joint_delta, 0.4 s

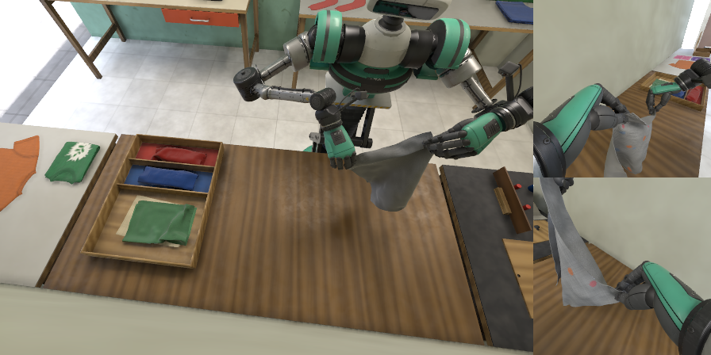R joints 53 59 -40 129 64 -66 49, 452 -98 315, 5 38 -92, 95 27 16, 0, tips 16 43 124, 23 52 126, 6 48 126, -13 47 122, -28 49 109. L joints 61 42 -25 110 92 -77 28, 454 74 454, -16 -59 -79, -82 53 -23, 0, tips 13 -44 125, 21 -53 127, 9 -53 128, -12 -47 122, -27 -49 110. Torso joints 318. Base. Camera 886 -318 962, -48 -5 -88, -11 99 1

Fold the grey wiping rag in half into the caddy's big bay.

R569479489512456411507500t503532483i496481491m499490495r500500500l501501500 L472523516504511530552500t506463482i498522490m496515492r500500500 T499 B500500500
